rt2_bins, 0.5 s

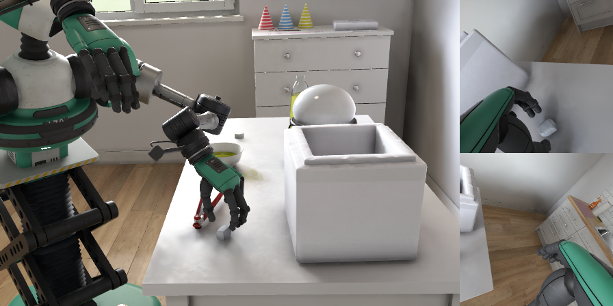R 600 -71 348, 0 0 -100, 100 0 0, 96, tips 15 -12 123, 21 106 124, 4 106 125, -13 107 122, -28 104 102. L 611 144 42, 1 3 -100, -98 -20 -2, 46, tips 15 -16 124, 24 -77 125, 6 -78 125, -10 -41 66, -22 -39 60. Camera 1305 -445 524, -70 62 -34, 67 74 -4

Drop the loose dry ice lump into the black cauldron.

0 128 128 128 128 128 128 0 128 128 128 128 128 128 128 128 128 128 128 128 128 128 128 129 127 107 128 128 128 134 128 128 128 128 128 128 128 128 128 128 128 128 128 128 128
